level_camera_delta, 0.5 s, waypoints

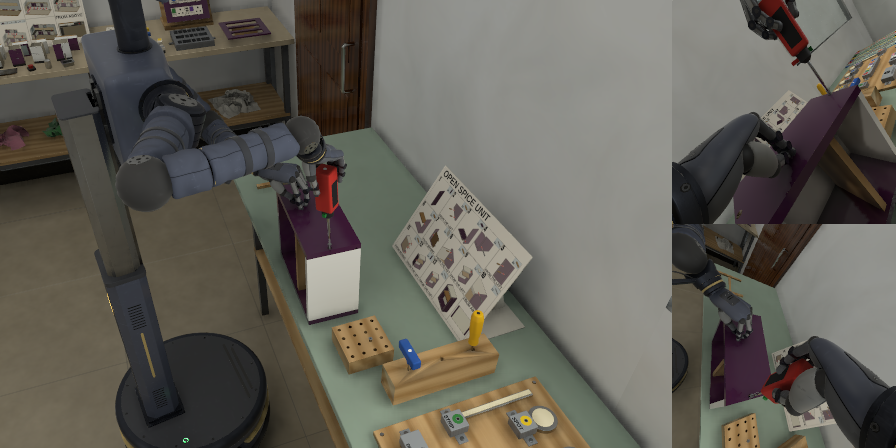R -33 794 1127, 5 100 1, 31 -3 95, 27, tips 13 26 124, 22 61 124, 1 75 125, -14 74 121, -29 65 109. L -88 966 1287, 48 86 -16, -81 51 28, 0, tips 14 -48 121, 24 -49 125, 7 -56 128, -10 -41 63, -21 -40 57. Base. Camera 2086, 0 63 78, 100 -1 0

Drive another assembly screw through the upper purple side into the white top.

R500512498499502501480t508548474i498480491m504479494r502493499l502500500 L502514502501499503500t501501501i498505498m500510496r500500500l500500500 B500500500
